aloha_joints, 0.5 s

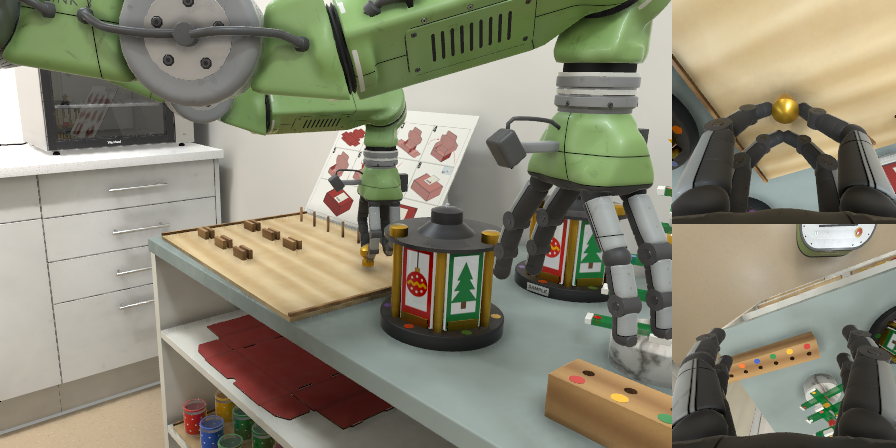R joints 18 -17 86 38 129 135 21, 484 -331 176, 0 0 -100, 0 100 0, 126, tips 18 -74 147, 18 74 147, -18 74 147, -18 -74 147. L joints 3 2 52 37 36 -111 -66, 553 219 46, 0 0 -100, 16 99 0, 24, tips 19 21 146, 18 -19 146, -18 -5 145, -18 5 145. Torso joints 818. Base. Camera 135 -702 353, 33 91 -25, 94 -34 1
[0.046, 0.038, 0.913, 0.644, 0.633, -1.940, -1.146, 0.19, 0.019, 0.021, 0.146, 0.018, -0.019, 0.146, -0.018, -0.005, 0.145, -0.018, 0.005, 0.145, 0.322, -0.300, 1.503, 0.656, 2.258, 2.363, 0.366, 1.00, 0.018, -0.074, 0.147, 0.018, 0.074, 0.147, -0.018, 0.074, 0.147, -0.018, -0.074, 0.147, 0.818, 0.000, 0.000, 0.000]

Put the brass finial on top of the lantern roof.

[-0.038, -0.037, 1.183, 0.617, 0.782, -2.205, -0.582, 0.07, 0.019, 0.003, 0.140, 0.018, 0.006, 0.136, -0.018, 0.016, 0.133, -0.018, -0.016, 0.133, 0.321, -0.299, 1.497, 0.657, 2.261, 2.358, 0.369, 1.00, 0.018, -0.074, 0.147, 0.018, 0.074, 0.147, -0.018, 0.074, 0.147, -0.018, -0.074, 0.147, 0.819, 0.000, 0.000, 0.000]
